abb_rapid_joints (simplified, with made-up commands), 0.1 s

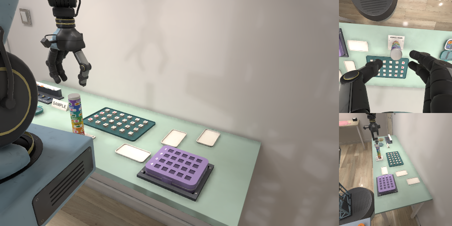R joints -3 21 25 121 -14 40 -44, 550 215 266, 1 0 -100, 16 99 0, 66, tips 0 -46 176, 30 43 178, 0 44 178, -30 124 157. Torso joints 575. Camera -148 -350 552, 87 23 -44, 29 -96 6
MoveAbsJ [-2.8,21.2,24.6,121.0,-13.8,40.2,-44.4], v10, fine, tool0;
g_MoveTo 66.3;
Set_thumb [0.0,-45.6,176.2];
Set_index [30.3,43.1,178.0];
Set_middle [0.0,44.1,178.0];
Set_ring [-30.3,124.2,157.2];
Set_torso [574.9];

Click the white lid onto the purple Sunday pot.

MoveAbsJ [-2.5,20.6,24.8,120.7,-13.3,41.0,-44.8], v80, fine, tool0;
g_MoveTo 65.9;
Set_thumb [0.0,-45.5,176.3];
Set_index [30.3,43.5,178.1];
Set_middle [0.0,44.2,178.0];
Set_ring [-30.3,124.4,157.1];
